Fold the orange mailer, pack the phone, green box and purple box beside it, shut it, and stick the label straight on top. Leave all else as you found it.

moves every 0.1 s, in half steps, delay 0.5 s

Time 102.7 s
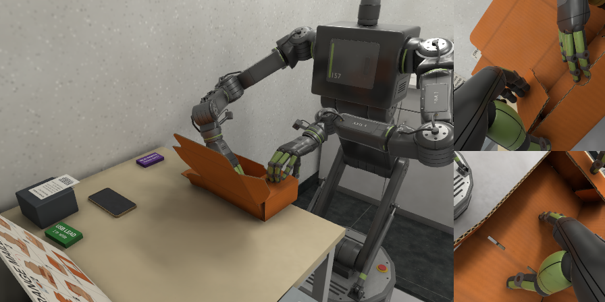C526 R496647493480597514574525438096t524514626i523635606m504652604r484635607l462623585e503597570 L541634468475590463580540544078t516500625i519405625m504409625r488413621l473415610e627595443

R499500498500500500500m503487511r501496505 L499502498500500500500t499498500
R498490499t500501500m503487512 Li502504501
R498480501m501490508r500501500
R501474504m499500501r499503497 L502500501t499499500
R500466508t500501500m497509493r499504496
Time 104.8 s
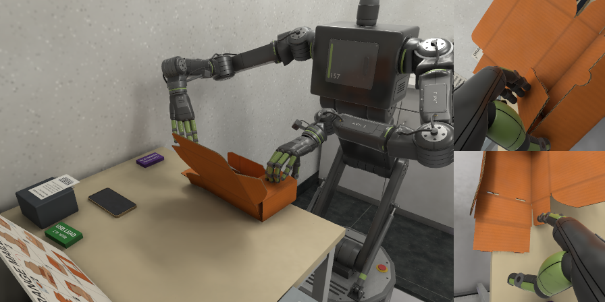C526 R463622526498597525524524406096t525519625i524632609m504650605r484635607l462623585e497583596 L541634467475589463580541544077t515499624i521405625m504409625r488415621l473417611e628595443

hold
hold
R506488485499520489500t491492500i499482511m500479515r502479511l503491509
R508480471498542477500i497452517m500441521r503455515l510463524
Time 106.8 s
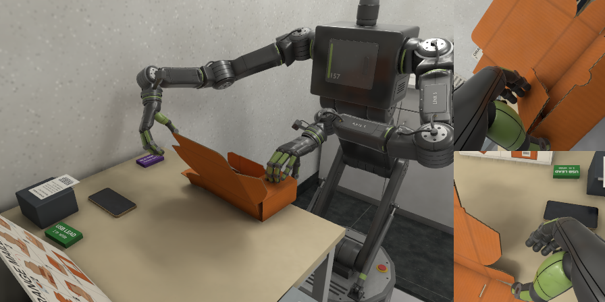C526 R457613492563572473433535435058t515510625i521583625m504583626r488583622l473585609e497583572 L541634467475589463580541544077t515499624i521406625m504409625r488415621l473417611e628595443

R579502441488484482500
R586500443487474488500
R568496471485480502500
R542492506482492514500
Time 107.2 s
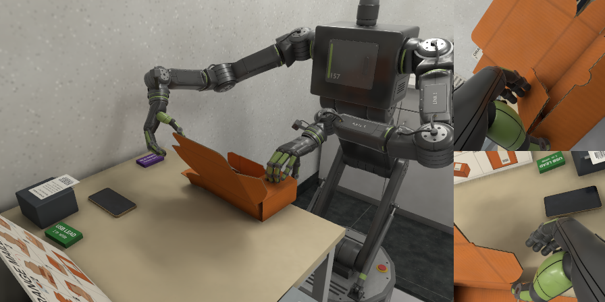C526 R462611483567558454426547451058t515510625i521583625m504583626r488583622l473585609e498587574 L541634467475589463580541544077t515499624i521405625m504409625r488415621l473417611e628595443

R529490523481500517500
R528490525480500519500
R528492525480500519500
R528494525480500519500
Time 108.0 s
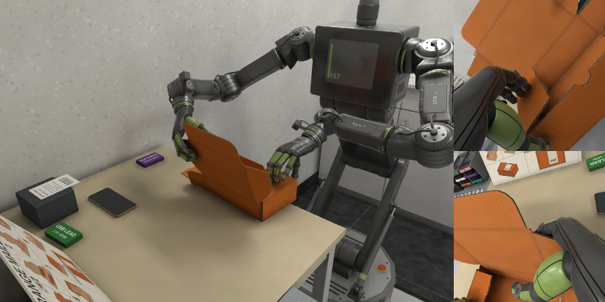C526 R485609478568554451431524431058t515510625i521583625m504583626r488583622l473585609e503598582 L541634467475589463580541544076t515499624i521406625m504409625r488415621l473417611e628595443

R528504525480498519500
R527504522481500517500
R519502514489500511500
Rl501500500
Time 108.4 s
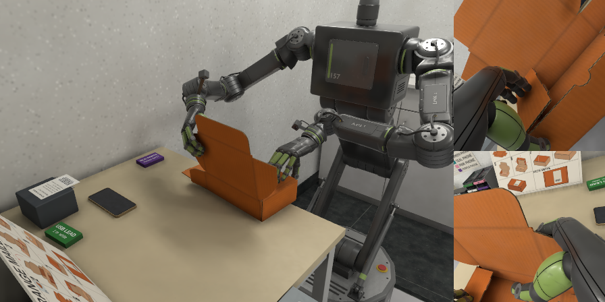C526 R491610483559556442429503429058t515510625i521583625m504583626r488583622l473585609e507603595 L541634467475590463580540544076t515499624i521407625m504409625r488415621l473417611e628596443

hold
hold
L499500496500506494500
Ri501498501 L496500491499512489500
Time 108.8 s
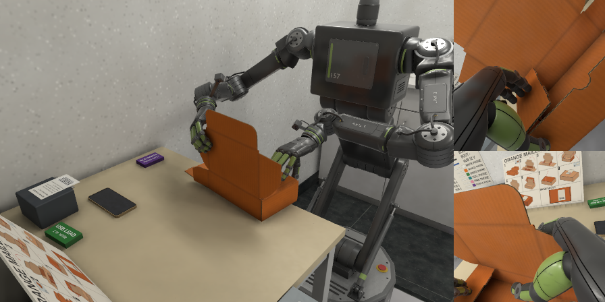C526 R494611487553556437430487430058t515510625i521584625m504583626r488583622l472585609e511605604 L541634467475590463580540544076t515499624i521409625m504409625r488415621l473417611e628595443

L498500491498510493500
L501500498499504498500
Ri500498500
hold
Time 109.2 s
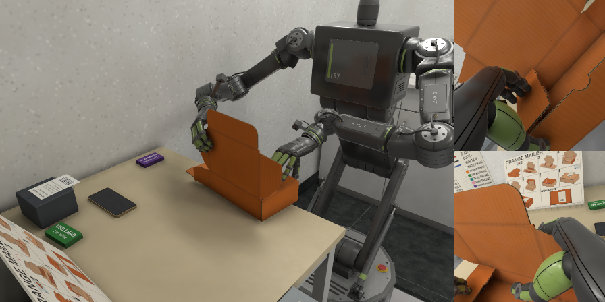C526 R494611486554556437430487430058t515510625i521584625m504583626r488583622l473585609e511605604 L541634467476590463582539542076t515499624i521409625m504409625r488415621l473417611e628595442

Rt500499500i500499500m500501500r500501500l500501500 L502500499
Ri500500499 L504502495502502499500
R497496503502502499500 L504504493
R463490527511516489500 L505504491502504499500
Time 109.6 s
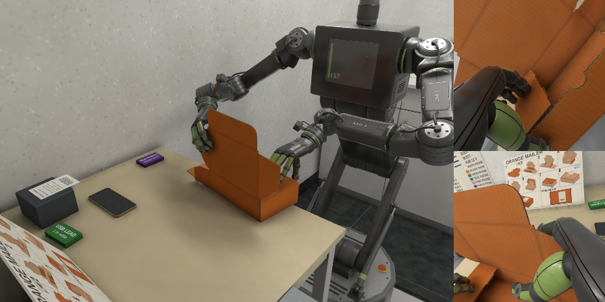C526 R494611486554556437430487430058t515510625i521583626m504583626r488583622l473585609e511605604 L540634466478590463585536538076t515500624i521409625m504409625r488415621l473417611e628593441

R425484552518530480500 L505506491502504499500
R423484561515528483500
R437488555509518496500
R457494542501502513500i500501501 L502500499
R477498531493486525500
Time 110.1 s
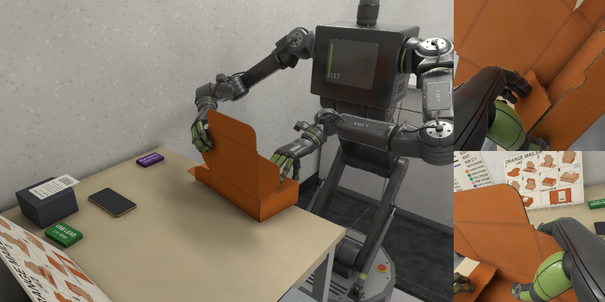C526 R493611487553556437428490431059t515510625i521584625m504584626r488584622l473586609e510603606 L540635465478591465586535538076t515499624i521409625m504409625r488415621l473417611e630593440

R492504521486474534500
R500508516485466539500
R503510513485464539500
R503510513484462541500
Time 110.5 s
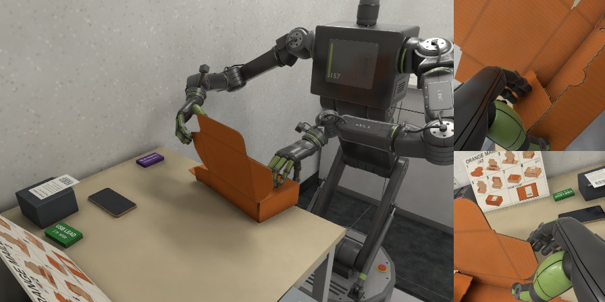C526 R477608500546558433417501444059t515510625i521583625m504584626r488584622l473586609e509596613 L540635465478591466586535537076t515499624i521409625m504409625r488415621l473417611e631592440

R503510513484462541500
R503510511484464541500
R505508512484464541500
R504508514484462541500
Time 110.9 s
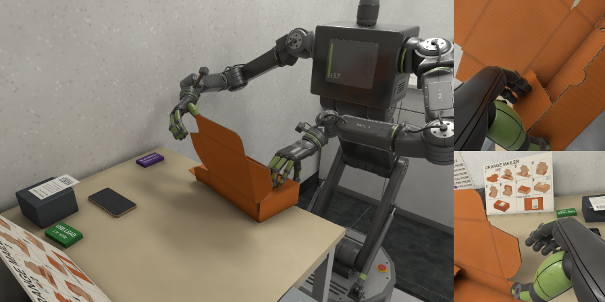C526 R475610505544564437434476429060t515510625i521584626m504584626r488584622l473586609e512601613 L540635464478591466586535537076t515499624i521409625m504409625r488415621l473417611e631592440

R503510513484462541500
R503510513485464539500
R504510514485464539500
R504508514484464541500
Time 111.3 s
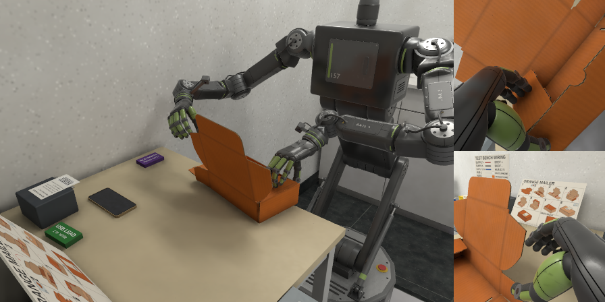C526 R475613508541570441467451419060t515510625i521584626m504584626r488584622l473586609e513607607 L540635464478591466586535537076t515499624i521409625m504409625r488415621l473417611e631592440

R509510511489466540500
R515510504497468541500
R529510492507474541500
R545510479513482541500
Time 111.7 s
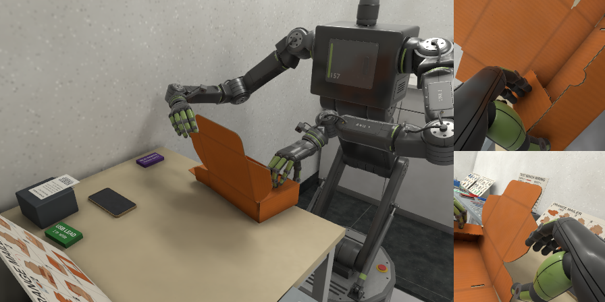C526 R475615511535575443507437422060t515510625i521584626m504584626r488584622l473586609e512607600 L540635464478591466586535537075t515499624i521409625m504409625r488415621l473417611e631592440

R563516461520492539500
R577522447527500537500
R587528433525506536500
R590532423522510533500
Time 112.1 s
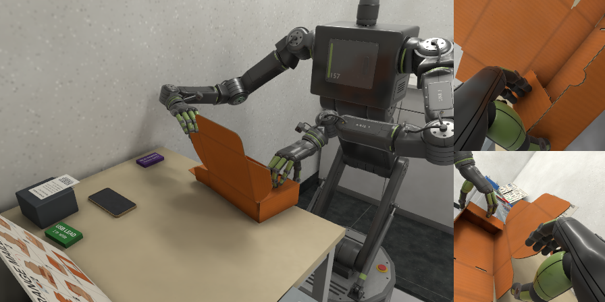C526 R477618512525581447546442433060t515510625i521584626m504584626r488584622l473586609e509605596 L540635464478591466586535537075t515499624i521409625m504409625r488415621l473417611e631592440

R586542424519510528500
R574552429514508525500
R559570438510504517500
R544578448506502510500
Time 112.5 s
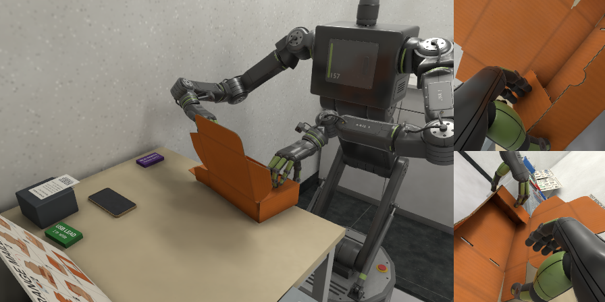C526 R490624503501593464562471427060t515510625i521584626m504584626r488584622l473586609e510606596 L540635464478591466586535537075t515499624i521409625m504409625r488415621l473417611e631592440

R525562472
R510536493
R504524501
R503522503
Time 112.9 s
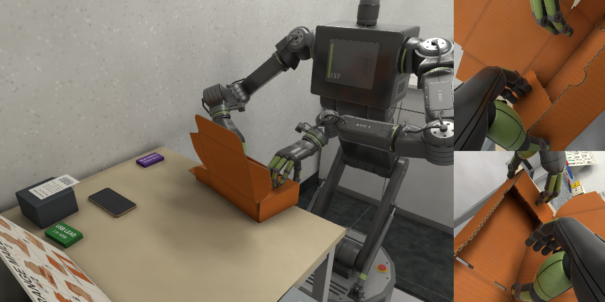C526 R506635488479595477561494421060t515510625i521584626m504584626r488584622l473586609e513611585 L540635464478591466586535537075t515499624i521409625m504409625r488415621l473417611e630592440

R501522504
Ri500500499 Lt500498500i500502500m500502500r500501500
Rt502501500i501501499
R499520502502500499500t503501500
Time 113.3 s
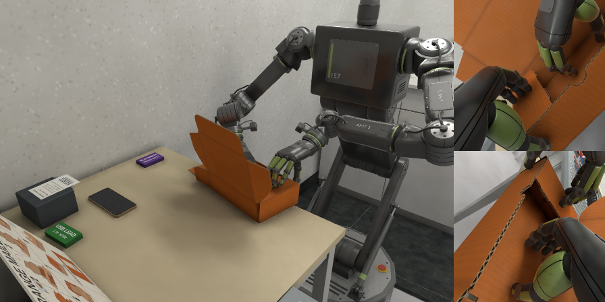C526 R510647482476595479561497421060t515509625i521584626m504584626r488584622l473586609e516615582 L540635464478591466586535537075t515499624i521409625m504409625r488415621l473417611e630592440

hold
Rt504502501 L501500498503502497500
L502494492510506488500
Ri501501501 L506488487517510478500
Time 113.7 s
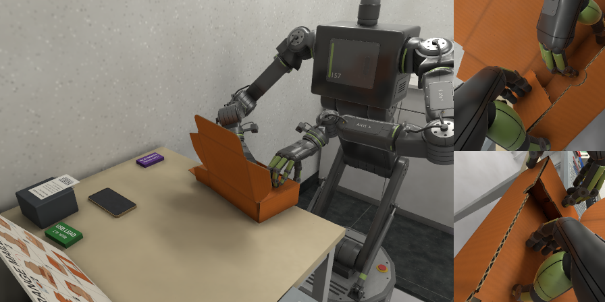C526 R510647482476595478561497421060t513509624i520584625m504584626r488584622l473586609e516615582 L541635464478591466586535537075t515499624i521409625m504409625r488415621l473417611e630592440

Rt504502501 L506484487520514472500t499498500i500502500l499497498
Rt505503500i502500501 L506484487520516472500m500502500r500501500l499498498e503450480
R499520504i502501501 L506486487519518476500i500502500e505452483
Rt505503500 L504490485516520480500
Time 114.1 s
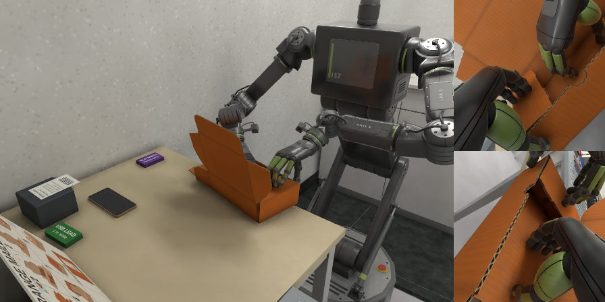C526 R510647482475595479560498420060t513509624i520584625m504584626r488584622l473586609e516615582 L541635464479592468587532536075t516498624i521409625m504409625r488416621l473417611e631591439

L502494484511526484500m500502500
L502496484506532487500t500502500i500496500m500497500r500490500l500490498
L500498484505534489500t500503500i500495500l500492499
Rt505503501i501501500 L500498484505534489500i500495500m499496500
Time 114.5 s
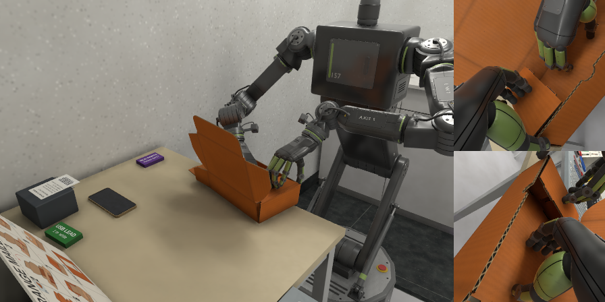C526 R510647482476594478561497420060t514509624i521584625m504584626r488584622l473586609e516615582 L543632462496599484596508527073t515497624i521411625m504409625r488416621l473416610e632580435

L500498485505534489500i500498500m499496500l500498500
L498498485505534491500m499496501
Rt506504500 L497500487506534493500i500501500
L497502487505534495500
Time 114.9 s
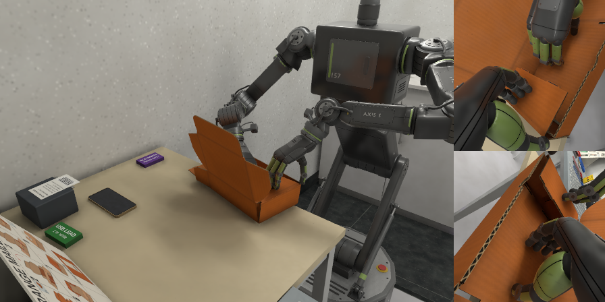C526 R510647482476594478561497421060t514509624i521584626m504584626r488584622l473586609e516615582 L543630459503599489600498508073t515497624i521409625m505409625r488411622l472409608e634574433

L497506489504536499500
L498508491506536502500m500497501
L500508492506536500500
Ri500501500 L500508494504536499500
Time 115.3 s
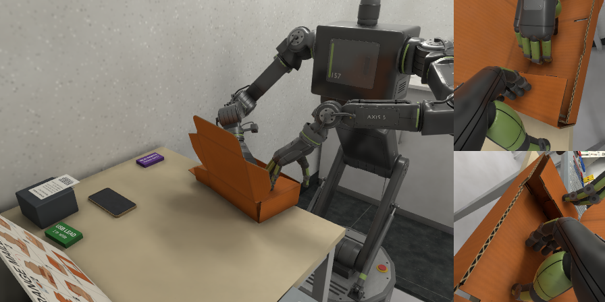C526 R510647482475594478561498420060t514509625i521584626m504584626r488584622l473586609e516615582 L543630456507599492598491481078t515500624i521406625m504407625r488407621l473407608e634571432

L498510493506536502500
L500510494506534502500
L501508498502520499500m501500500
Rt507504501
